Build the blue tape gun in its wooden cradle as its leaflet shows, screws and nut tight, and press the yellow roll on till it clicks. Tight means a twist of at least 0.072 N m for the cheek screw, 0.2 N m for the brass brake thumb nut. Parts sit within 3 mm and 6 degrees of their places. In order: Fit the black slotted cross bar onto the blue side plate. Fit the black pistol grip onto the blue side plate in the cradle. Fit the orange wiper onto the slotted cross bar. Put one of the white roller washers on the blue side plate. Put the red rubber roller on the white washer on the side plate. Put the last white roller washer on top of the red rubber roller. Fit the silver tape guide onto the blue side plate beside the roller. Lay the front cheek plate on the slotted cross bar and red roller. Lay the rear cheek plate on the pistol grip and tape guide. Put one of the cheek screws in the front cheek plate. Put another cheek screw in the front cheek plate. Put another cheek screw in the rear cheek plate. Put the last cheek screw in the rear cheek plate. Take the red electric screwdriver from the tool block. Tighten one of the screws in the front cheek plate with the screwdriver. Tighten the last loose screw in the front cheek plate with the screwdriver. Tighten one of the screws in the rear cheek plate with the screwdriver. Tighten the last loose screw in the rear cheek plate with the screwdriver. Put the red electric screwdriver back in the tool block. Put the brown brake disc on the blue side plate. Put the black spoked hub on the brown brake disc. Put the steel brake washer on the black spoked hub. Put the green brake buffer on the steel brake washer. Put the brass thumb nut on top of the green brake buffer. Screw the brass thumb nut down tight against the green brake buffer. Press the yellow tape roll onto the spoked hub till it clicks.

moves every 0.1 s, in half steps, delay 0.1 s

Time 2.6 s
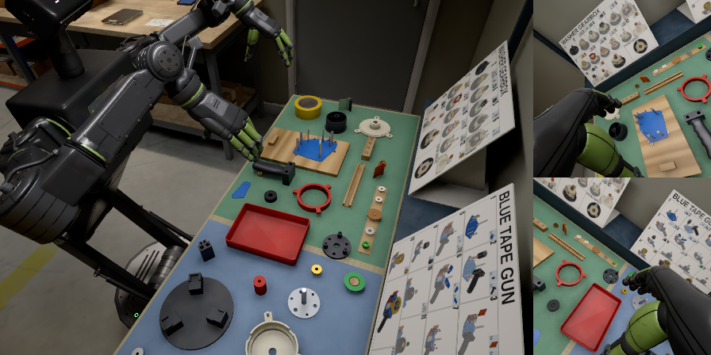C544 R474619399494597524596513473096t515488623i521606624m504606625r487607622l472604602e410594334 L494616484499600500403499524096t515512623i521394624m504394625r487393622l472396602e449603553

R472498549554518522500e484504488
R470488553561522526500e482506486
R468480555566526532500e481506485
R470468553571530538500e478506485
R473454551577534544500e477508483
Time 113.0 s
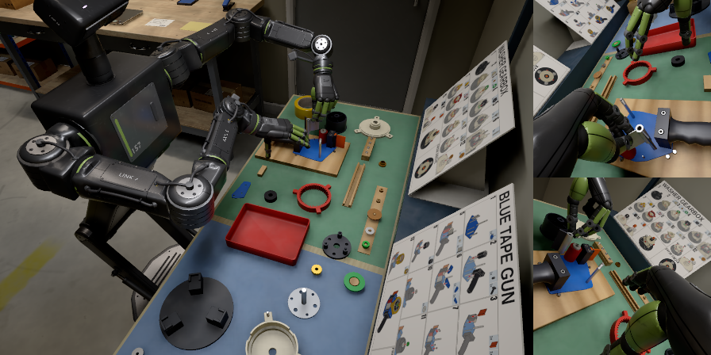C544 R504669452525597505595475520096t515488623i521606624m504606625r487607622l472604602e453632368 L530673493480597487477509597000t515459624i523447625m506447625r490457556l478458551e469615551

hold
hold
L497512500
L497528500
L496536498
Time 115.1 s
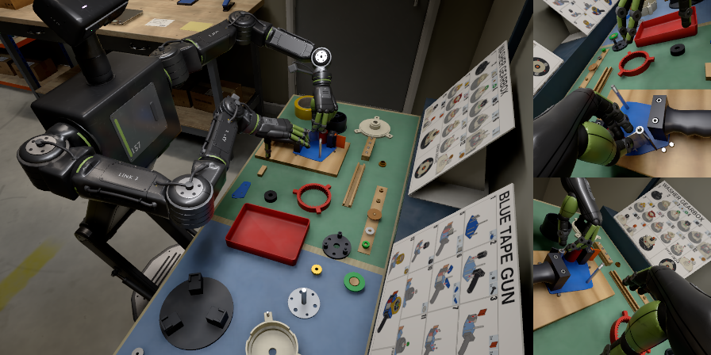C544 R504669452525597505595475521096t515488623i521606624m504606625r487607622l472604602e453632368 L530683493480597487477509597003t515462624i524444625m506444624r490457556l478458551e471617550

L486498494m500496503
L488498492
L493498495i500499500m501501500r500501502l500501501
L496498496m500503498
Lt500501500r500502503l500500502
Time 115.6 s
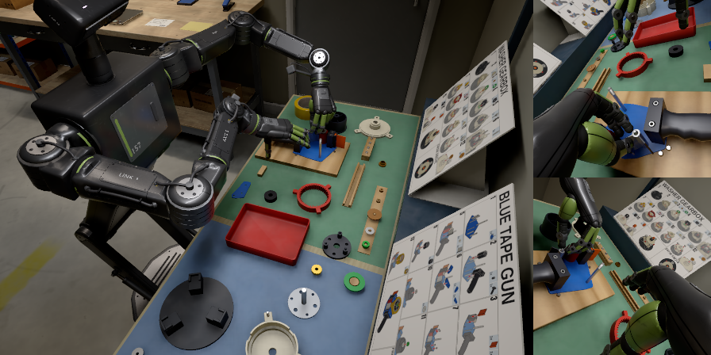C544 R504669452525597505595475520096t515488623i521606624m504606625r487607622l472604602e453632368 L528683492481597487477508597005t515462624i524443625m506441626r490458557l478459551e470618551

L497496497m500501499r500500502l500500502
Lr500500502l500500502
L497488500r500501504l501502504
L497478500t500501500r500501505
L496468498i500499500r500501504l500500503
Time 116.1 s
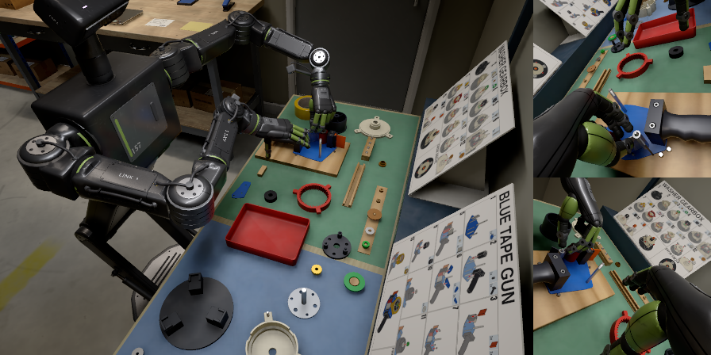C544 R504669452525597505595475520096t515488623i521606624m504606625r487607622l472604602e453632368 L528682492480597487477509597006t515463624i524443625m506443625r490459562l478460556e470617551

L496466498l500500502
L497478500r500500502l501501502
L499490499l501501502
hold
hold
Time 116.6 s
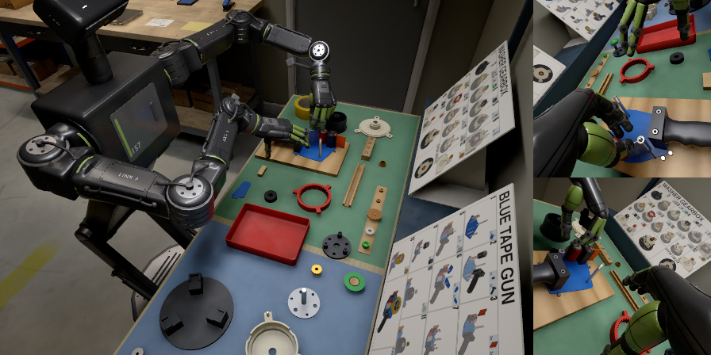C544 R504669452525597505595475520096t515488623i521606624m504606625r487607622l472604602e453632368 L528677492480597487477509597007t514464624i524442625m506443625r490460566l479461559e469617551

hold
Ri499500500m500493500r500499500
Ri497500500m500467494r500480501l501492504
Ri495500500m501445473r501448487l503463506
Rm502451457r502438457l507439486
Ri497500500m502474462r502461448l506448460
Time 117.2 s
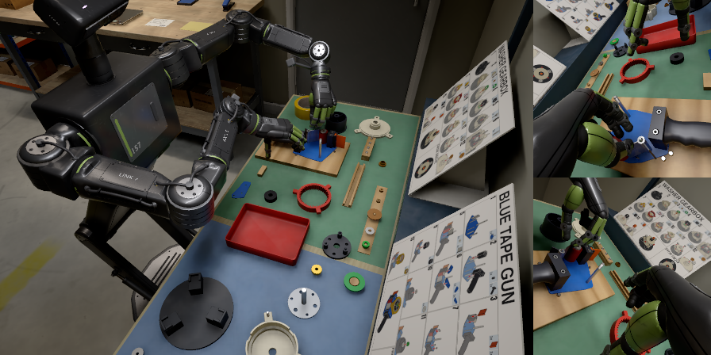C544 R504669452525597505595475520075t515488623i517604624m505551598r489552605l475563606e453632368 L528677492480597487477509597007t514464624i524442625m506443625r490460566l479461559e469617551

Rm501493480r502488463l504476457
Rm500498493r501499488l500497472
Rm500500495r500500498l500500492
R498498494t500505501i500491501r500500497l500501496 L497494500
R500498473500506500500t500512501i500484500 L497480500
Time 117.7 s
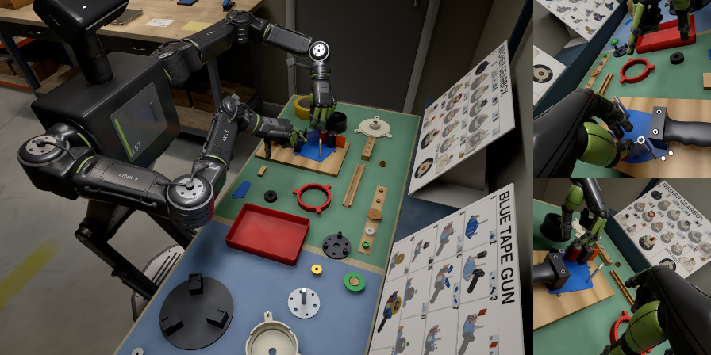C544 R504669452525597505595475520072t515488623i515605624m506544576r490540569l479538562e453632368 L528677492480597487477509597007t514464624i524442625m506443625r490460566l479461559e469617551

R502498448500512503500t500514501i500485496 L496464498
R504500424501516504500t500512497i500486486e486496454 L496458498
R507502405500520506500t500510491i501488484e481496445 L496464498
R509500396498522504500t500512483i501492488e476498443 L497476497
R509500396500522506500t500509486e474496443
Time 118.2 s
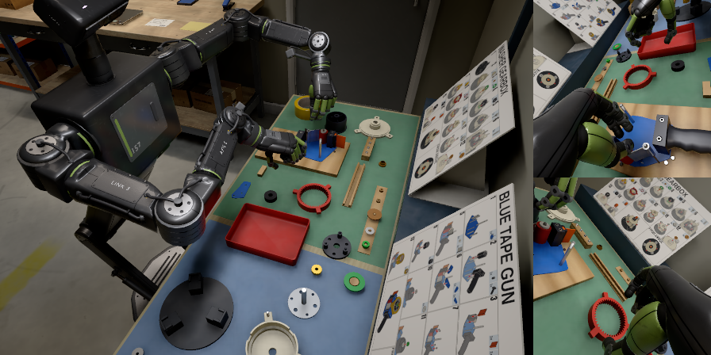C544 R506669433522597502597478507038t516509618i516578610m506544575r490540566l478539560e450632358 L528669492481597487477509597007t514464624i524442625m506443625r490460566l479461559e468616552

R510500394500522506500t499505497i500497498m500500499e471494443
R509500393500522506500t500510500i502490497m500500497r500500498l501500498e468496446
R509500393500524506500t500502499i500498500m500500499r500501500l501500500e466494447
R509502393500524506500t501507495i501495499m500500498r500501498l500500498
R509500393500522506500t500494501i499504502m500500502r500500501l500500501
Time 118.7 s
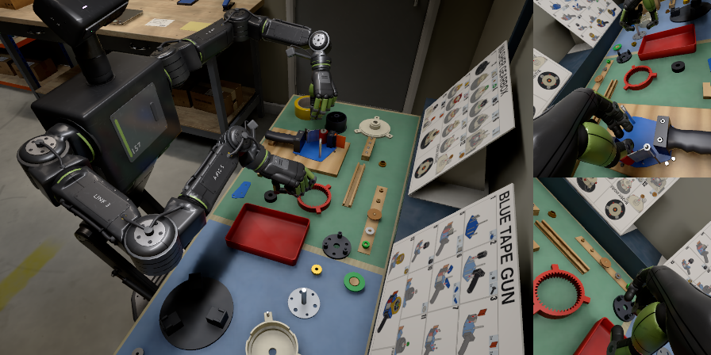C544 R509670404517599498598483486023t516520609i517571606m506544573r490540565l479539559e441631341 L528669492480597487477509597007t514464624i524442625m506443625r490460566l479461559e468616552

R509500393501522504500t500497499i499505502
R509500393501522504500t500497499e465492461
R508502391500524506500e467492465
R508500391501524504500e468494470
R509502393501522504500e472494474 L497498500
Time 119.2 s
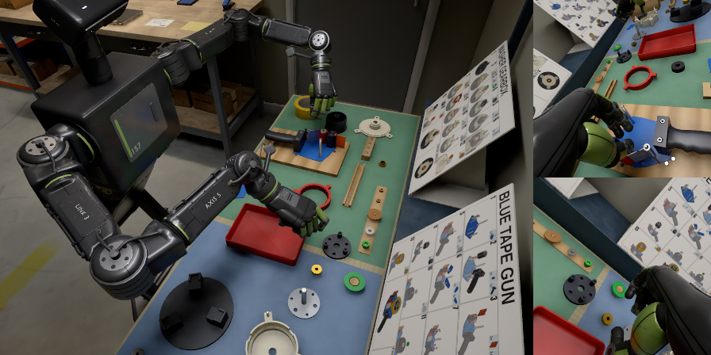C544 R512671375511599495593488465027t516518607i516576608m506544575r490540566l479539560e431630330 L528668492480597487477509597007t514464624i524442625m506443625r490460566l479461559e468616552

R509500393501522504500e476494479
R508500391501524504500e480496483
R508500391501524504500e482494486
R509502393504522504500
R511500392503522503500
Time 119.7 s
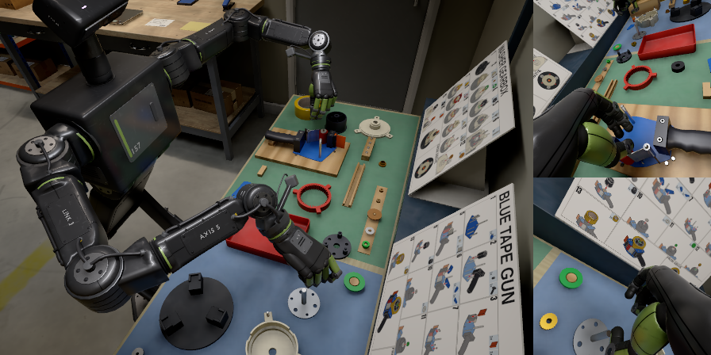C544 R516672343505600496583494444027t516518607i516576608m506544575r490540566l479539560e423628323 L528669492480597487477509597007t514464624i524442625m506443625r490460566l479461559e468615552

R508502391503522503500
R508502391503524503500
R508504394503524503500
R507518408503522503500e515500511
R504536424503518503500e518506514
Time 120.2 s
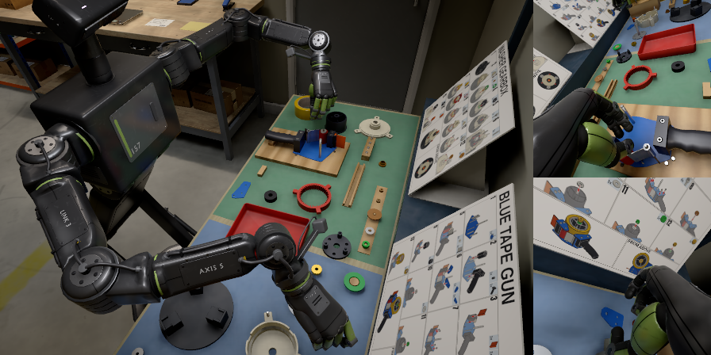C544 R519674314501600499569499428027t516518607i516576608m506544575r490540566l479539560e424628324 L528669492480597487477509597007t514464624i524442625m506443625r490460566l479461559e468616552

R503550452501514501500e517520517
R499558477500510500500e512524513
R498552494
R497542500
R497522500
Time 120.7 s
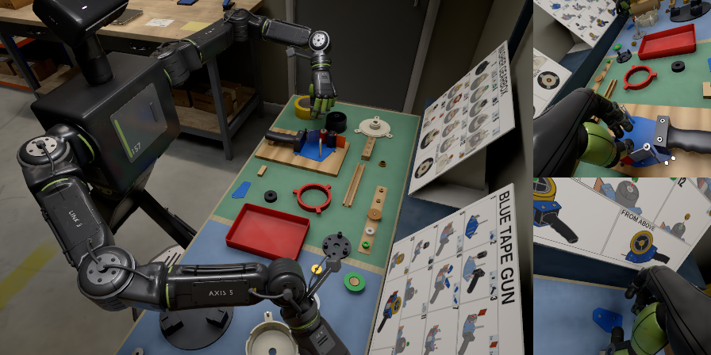C544 R519687308499600500563501423027t516518607i516576608m506544575r490540566l479539560e426632326 L528669492480597487477509597007t514464624i524442625m506443625r490460566l479461559e468616552

hold
hold
hold
R496518496
R495538491500498500500
R495548494
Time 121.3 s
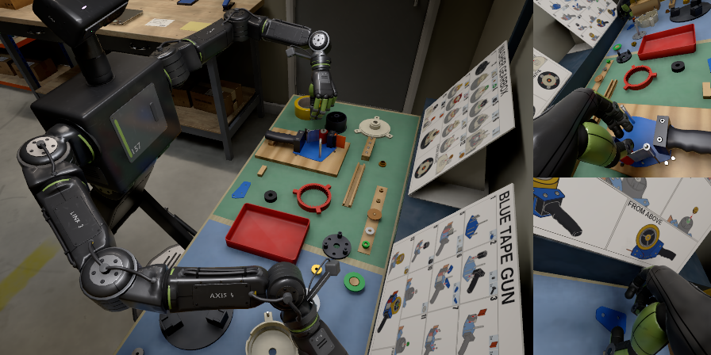C544 R519691307500600500563500423027t516518607i516576608m506544575r490540566l479539560e426634327 L528669492480597487477509597007t514464624i524442625m506443625r490460566l479461559e468616552

R497544500
R497534500
R497522500
R496510498
hold
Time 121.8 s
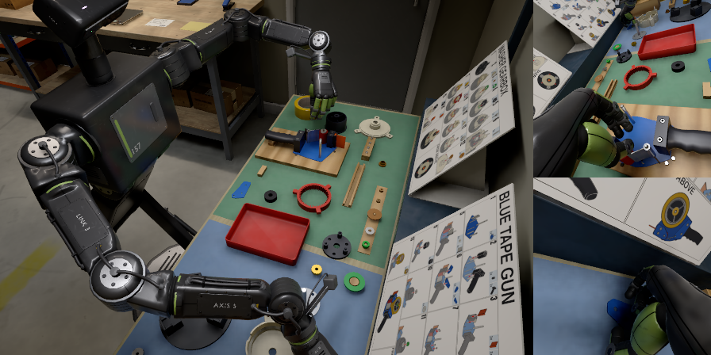C544 R519702307499600500564500423027t516518607i516576608m506544575r490540566l479539560e427639329 L528669492480597487477509597007t514464624i524442625m506443625r490460566l479461559e468616552

R497500500
hold
Rt501505500i501495500
hold
Ri501495500
Ri500495500
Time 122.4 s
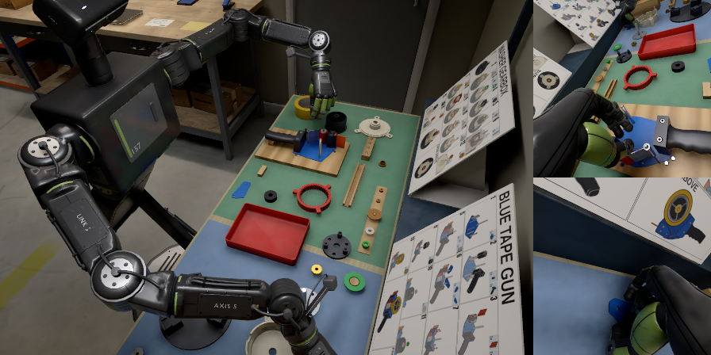C544 R519702307500600500564500423021t517522607i517571608m506544575r490540566l479539560e427640329 L528669492480597487477509597007t514464624i524442625m506443625r490460566l479461559e468616552

Ri500495500
Rt500503500i500495500
Ri501495500
Rt500504499i500495500
Rt500501499i500498499m500500499r500500499l500500499
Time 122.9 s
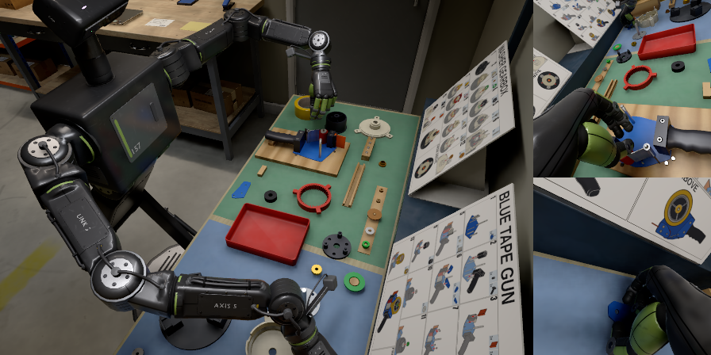C544 R519702307500600500564500423016t517524607i517566608m506544575r490540566l479539560e427640329 L528669492480597487477509597007t514464624i524442625m506443625r490460566l479461559e468616552

Rt500503498i501496498m500500497r500500497l500500497
R497498500
R497490500t500505498i501495498m500500497r500500497l501500497
R497484500t500504498m500500497r500500497
R499478499m500500497r500500497l500501498
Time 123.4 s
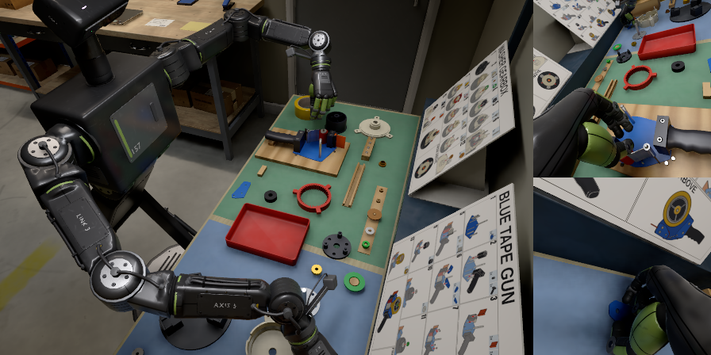C544 R519701307499600500564500423016t517525607i518567608m506544571r490540562l479539556e427639329 L528669492480597487477509597007t514464624i524442625m506443625r490460566l479461559e468616552

R497478497m500500497r500500497l500500498
R496478498
R497478500m500500497r499501498l500501498
R499480499
R497482500
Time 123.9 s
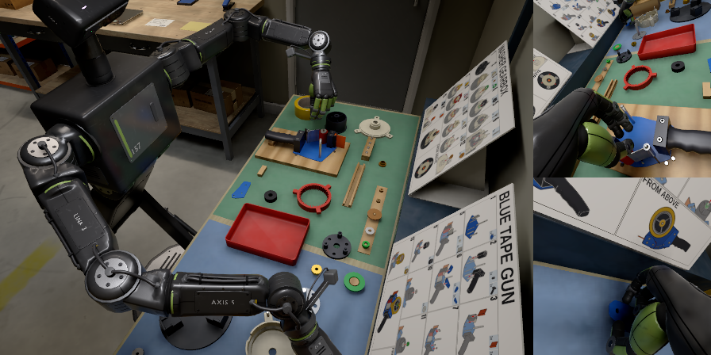C544 R519696307500600500564500423016t518525607i518567608m506544566r490540559l479541553e426637328 L528669492480597487477509597007t514464624i524442625m506443625r490460566l479461559e468616552

R497488500m500501499r500501499
hold
hold
R497472500
R497446500500498500500e500470492
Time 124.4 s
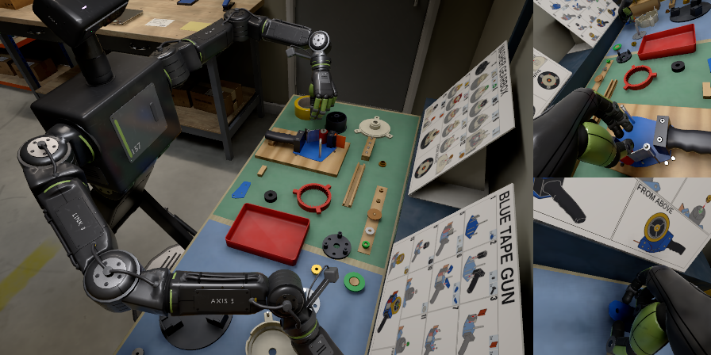C544 R519694307499600500564501423016t518525607i518567608m506545565r490541558l478541553e426636327 L528669492480597487477509597007t514464624i524442625m506443625r490460566l479461559e468616552

R497422508500490500500
R496416522500480500500
R496430552500470500500
R494454580500462500500
R494476599501458501500
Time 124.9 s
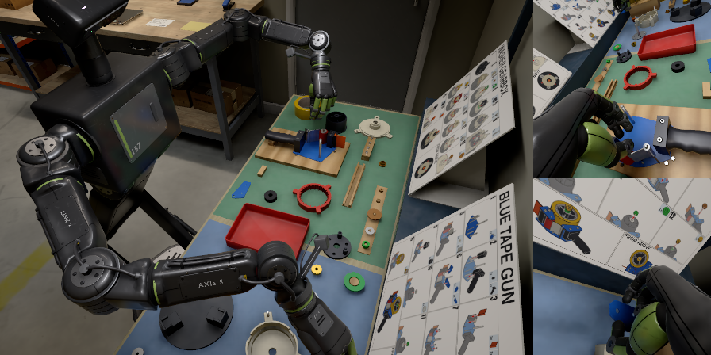C544 R519675315500600499577500436016t518525607i518567608m506545565r490541558l478541553e423628323 L528669492480597487477509597007t514464624i524442625m506443625r490460566l479461559e468616552

R494492602501458501500e499500499
R495500606501458501500e501500501
R494498604500460500500e507500505
R492498606501460499500e509506508
R492498606503458500500e516506512
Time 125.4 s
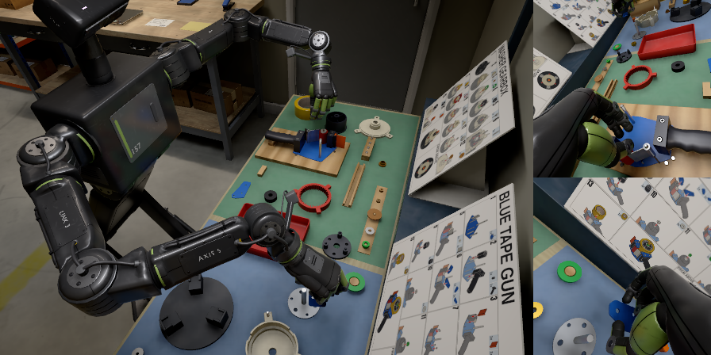C544 R517673344500600498595500470016t518525607i518567608m506545565r490541558l478541553e422628322 L528669492480597487477509597007t514464624i524442625m506443625r490460566l479461559e468616552

R494498604501458501500e523502517
R494496604500460500500
R494496604501460499500
R494498604503458500500
R494496604501458501500
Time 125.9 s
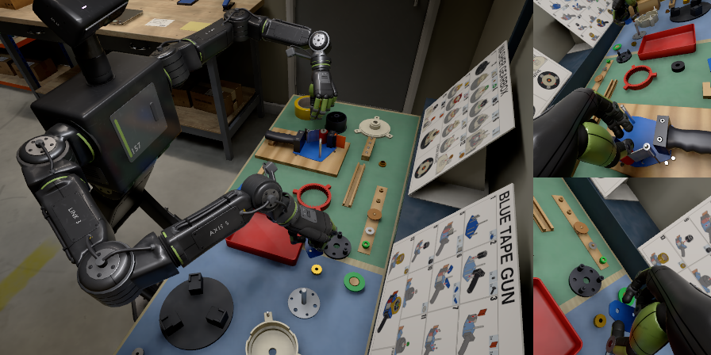C544 R516673373500600499600500509016t518525607i518567608m506545565r490541558l478541553e427629327 L528669492480597487477509597007t514464624i524442625m506443625r490460566l479461559e468616552

R494496604500458500500
R494496604500460500500e540496539
R491498604501460499500
R493496603501460499500
R493496603501460501500
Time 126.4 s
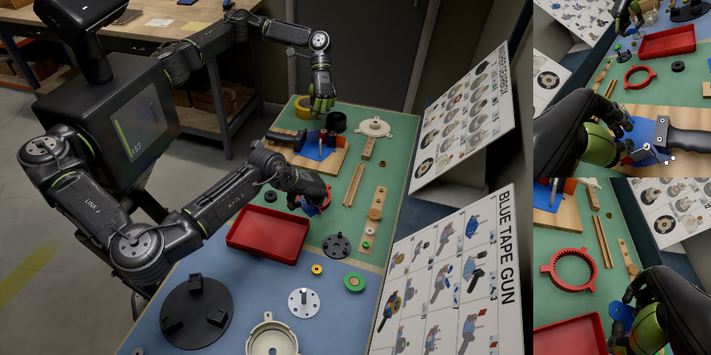C544 R515673405501600499587500550016t518525607i518567608m506545565r490541558l478541553e439630339 L528669492480597487477509597007t514464624i524442625m506443625r490460566l479461559e468616552

R493498597500462500500
R493498589501464499500
R494496578501468499500
R495496566501474499500
R494498553500480500500e520496541
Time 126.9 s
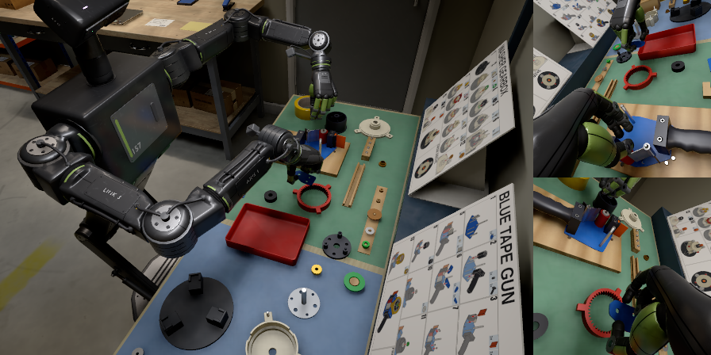C544 R514673426501600499568500573016t518525607i518567608m506545565r490541558l478541553e446631350 L528669492480597487477509597007t514464624i524442625m506443625r490460566l479461559e468616552

R495498539500484500500e515494532
R497496521501490499500
R497498505
hold
hold
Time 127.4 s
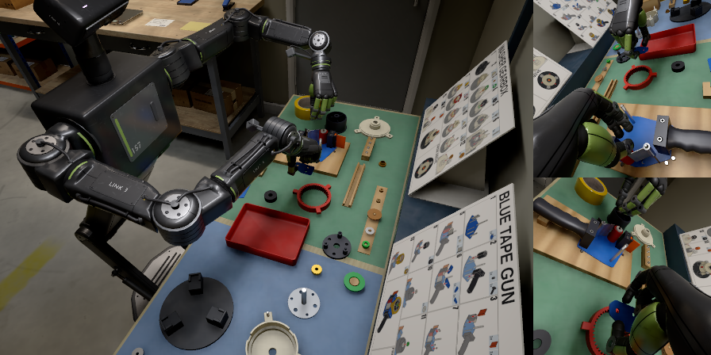C544 R513673434501600500561500579016t518525607i518567608m506545565r490541558l478541553e449631357 L528669492480597487477509597007t514464624i524442625m506443625r490460566l479461559e468615552

hold
hold
B500502500
B500509500
B500518500
B500528500
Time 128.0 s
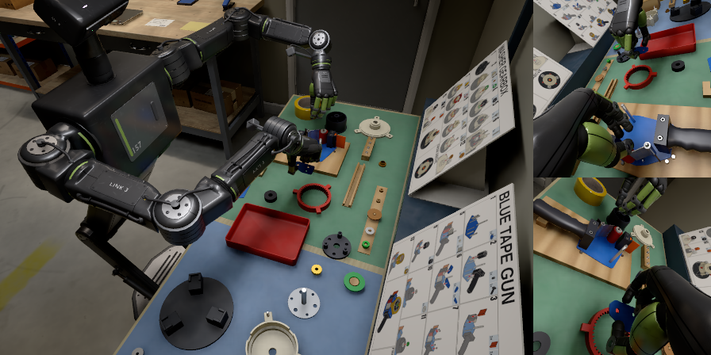C544 R514673435501600500561499579016t518525607i518567608m506545565r490541558l478541553e450631358 L529668493481597487477508597007t514464624i524442625m506443625r490460566l479461559e468615553

B500536500
B500543500
B500548500
B500551500
B500553500
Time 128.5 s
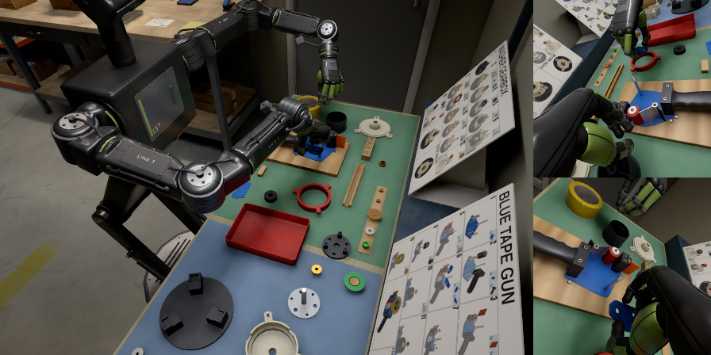C544 R524673459501600500561500579016t518525607i518567608m506545565r490541558l478541553e460631382 L539669517480597487477509597007t514464624i524442625m506443625r490460566l479461559e478615577

Rt499503499r500501499 B501553500
B501550500
B500546500
B500541500
B500533500
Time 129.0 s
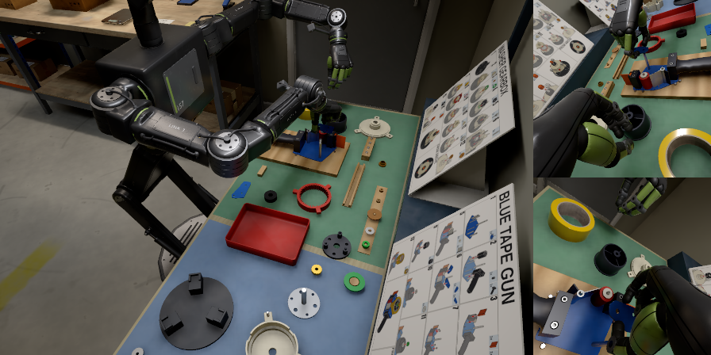C544 R534673482501600500561500579016t517525607i518567608m506545565r490542557l478541553e469631402 L549669540480597487477509597007t514464624i524442625m506443625r490460566l479461559e487615597

B500525500
B500516500
hold
hold
hold
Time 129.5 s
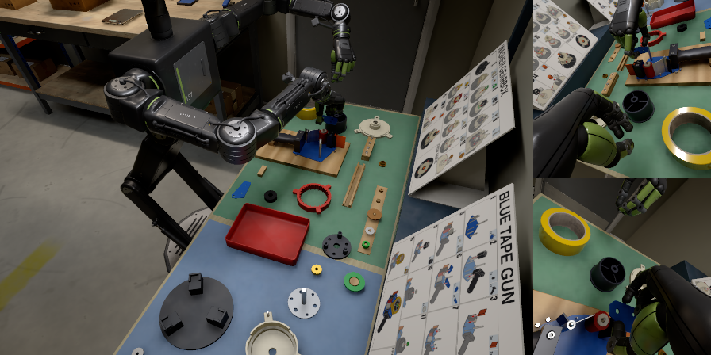C544 R538673490501600500561500579016t517525607i518567608m506545565r490542557l478541553e474631412 L553669548480597486477509597007t514464624i524442625m506443625r490460566l479461559e492615608

hold
hold
hold
hold
hold
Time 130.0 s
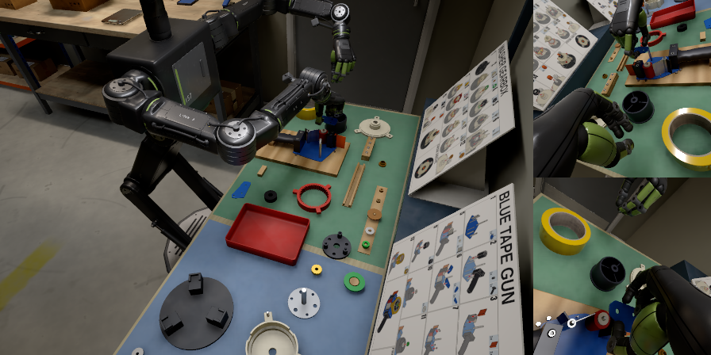C544 R538673490501600500561500579016t517525607i518567608m506545565r490542557l478541553e474631413 L553669548480597487477509597007t514464624i524442625m506443625r490460566l479461559e492615608

hold
hold
R499516499
R500536500
R500540500
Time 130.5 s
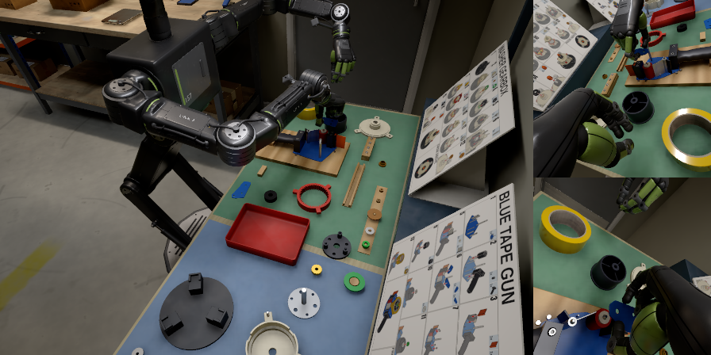C544 R538676490501600500561500579016t517525607i518567608m506545565r490542557l478541553e474632413 L552669548480597487477509597007t514464624i524442625m506443625r490460566l479461559e492615608

R500532497
R497518497
hold
R497498500
hold
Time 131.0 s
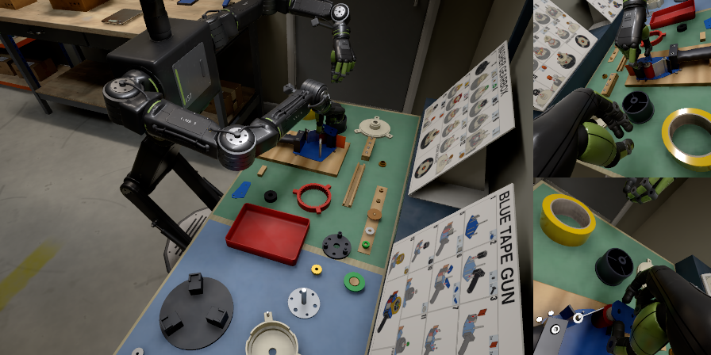C544 R538682490501600500561499579016t517525607i518566608m506545565r490542557l478541553e473636413 L552669548480597487477509597007t514464624i524442625m506443625r490460566l479461559e492615608

hold
R499502499
R499506499500502500500
hold
hold
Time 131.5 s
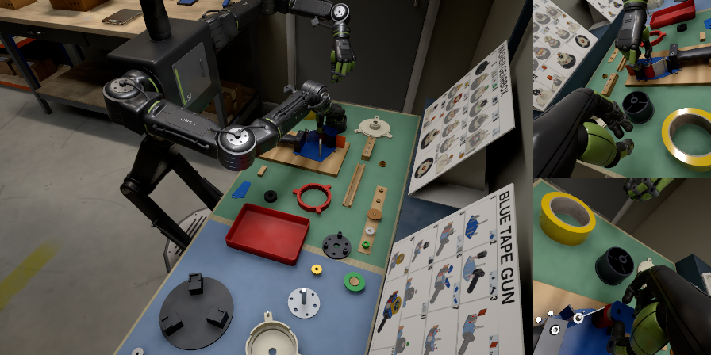C544 R538683490501600500562500579016t517525607i518566608m506545565r490542557l478541553e473636414 L552669548480597487477509597007t514464624i524442625m506443625r490460566l479461559e492615608

hold
R496498498500498500500
R494498500500496500500
R496500498500496500500
R496502498
R496504498
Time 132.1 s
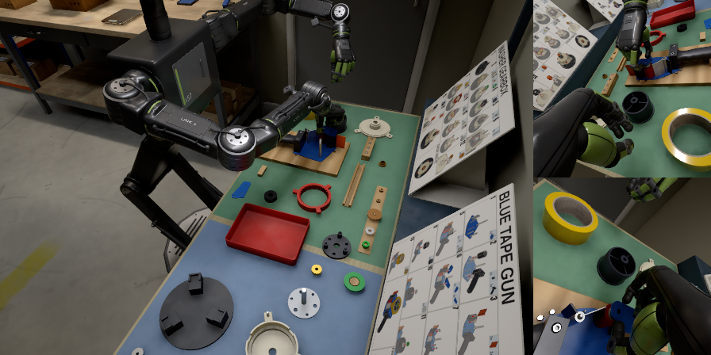C544 R538683490501600500560500580016t517525607i518566608m506545565r490542557l478541553e473637414 L552669548480597487477509597007t514464624i524442625m506443625r490460566l479461559e492615608

R497504500
R499502499
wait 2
R496498498
hold
Rt500501500i500499500
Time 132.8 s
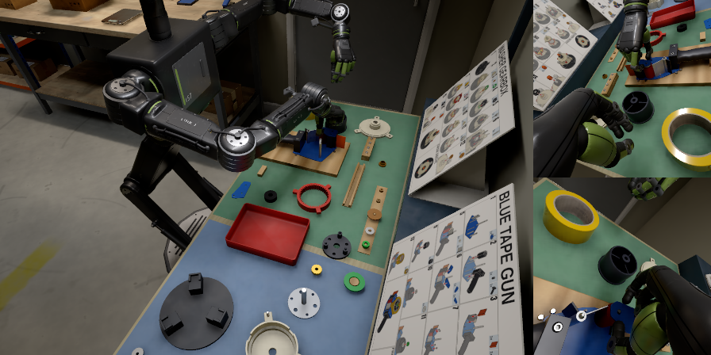C544 R538684490501600500560500580016t517525607i518566608m506545565r490542557l478541553e473637414 L552669548480597487477509597007t514464624i524442625m506443625r490460566l479461559e492615608

Rt500499500i500501500
Rt500496500i500503500
R497498500t499494500i499506500
Ri499508500m500499504r500499504l500499502
Rt500498499m500500506l501498503
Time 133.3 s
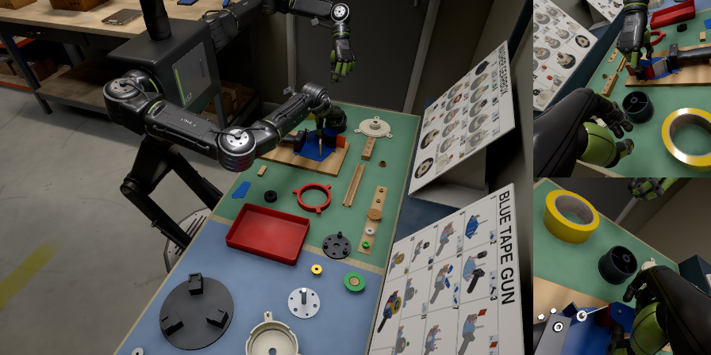C544 R538684490501600500560500580023t516520607i517570608m506545565r490542557l478541553e473638414 L552669548480597487477509597007t514464624i524442625m506443625r490460566l479461559e492615608

Rm500500506l501498503
Rm500499505r500500502l501498503
Rr500500502l500500502
Rr500500502l500500502
Rm500500501r500500502
Rr500500502l500500502
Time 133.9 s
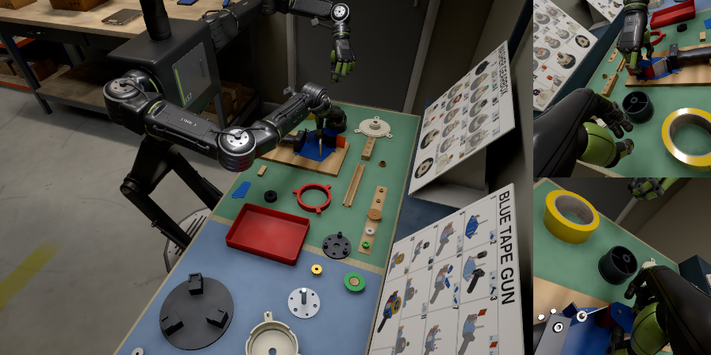C544 R538684490501600500560500580025t517519606i517575608m506543573r490541563l479539558e473638414 L552669548480597487477509597007t514464624i524442625m506443625r490460566l479461559e492615608

R496494498t499496501i499503500r500500502
R496472498500498500500
R493450495500492500500r500499501
R471444480500476500500r500499501
R447452464500458500500
R429470451501450501500
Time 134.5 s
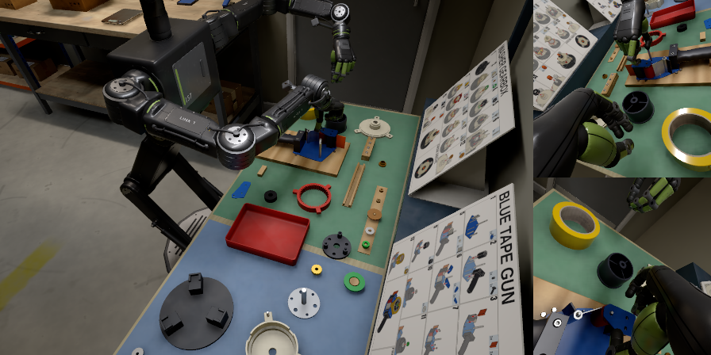C544 R536676488501600499553500585030t516516607i516578608m506543574r490540566l479539559e472634411 L553669548480597487477509597007t514464624i524442625m506443625r490460566l479461559e492615608

R421486444501448501500e469504447
R417496443501446501500
R417498443500446503500
R417500443500446503500
R417500443500446503500
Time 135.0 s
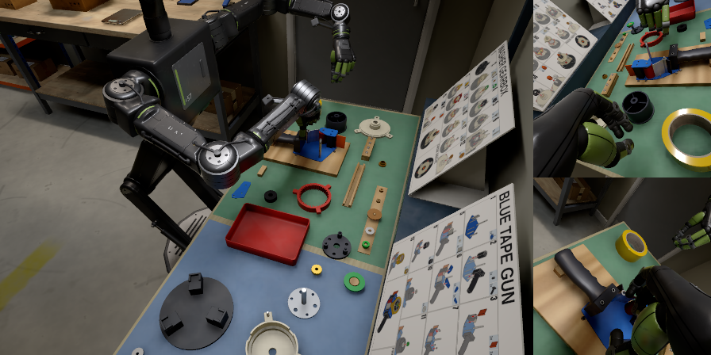C544 R516672474502600500507500600030t516516607i516578608m506543574r490540566l479539559e464636397 L552669548480597487477509597007t514464624i524442625m506443625r490460566l479461559e492616608

R417498443500446503500
R417498443500446503500
R417498443500446503500e471496470
R417500443500446503500
R417498443500446503500
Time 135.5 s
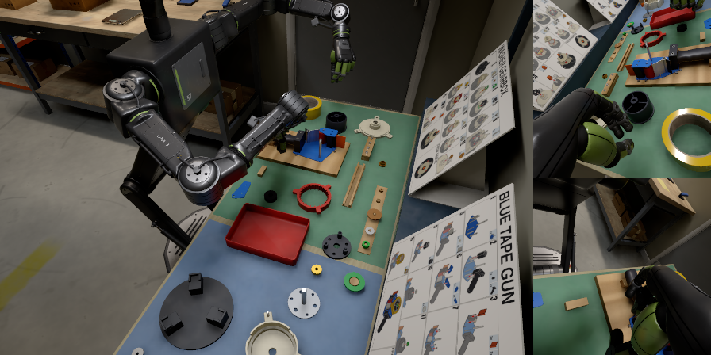C544 R494672458501600501458500591030t516516607i516578608m506543574r490540566l479539559e454637387 L552669548480597487477509597007t514464624i524442625m506443625r490460566l479461559e492616608

R418500444500446503500
R421510444500446503500
R427526448497446503500
R444552461497450503500e482504489
R463572477499456501500e496502498
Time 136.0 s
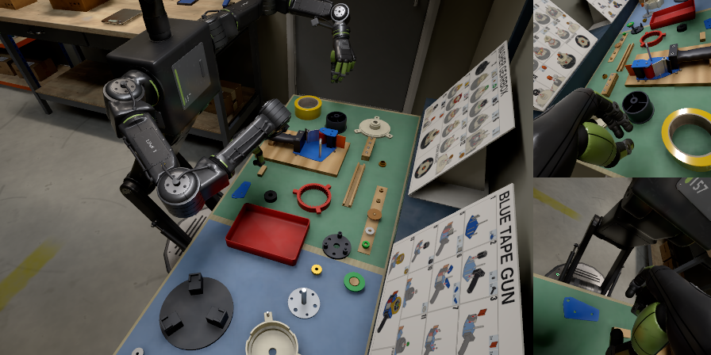C544 R472676442501600500417500556030t516516607i516578608m506543574r490540566l479539559e443638379 L552669548480597487477509597007t514464624i524442625m506443625r490460566l479461559e492616608

R481574488500474503500e498516504
R492568497e497528508
R497556500500498500500
R496542498
R496522498
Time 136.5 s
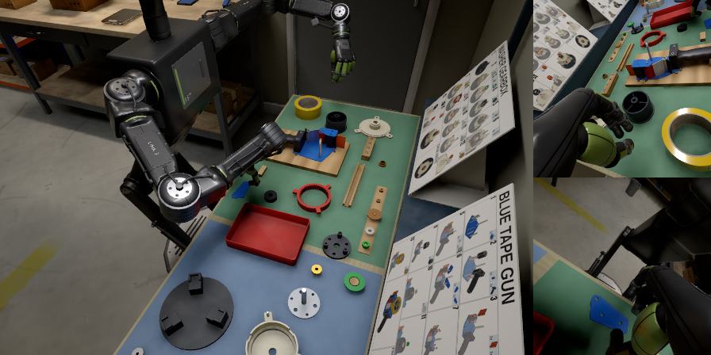C544 R469693440499600500409499541030t516516607i516578608m506543574r490540566l479539559e443643380 L553669548480597487477509597007t514464624i524442625m506443625r490460566l479461559e492615608

R497506500
hold
hold
R499512501
R498524504
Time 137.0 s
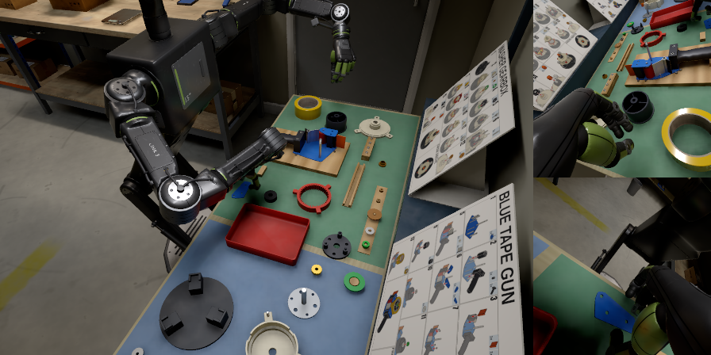C544 R469697441500600500409500541030t516516607i516578608m506543574r490540566l479539559e442644381 L552669548480597487477509597007t514464624i524442625m506443625r490460566l479461559e492615608

R497526503
R497520500
hold
hold
R497500500t501503499i501495500
Rt501504499
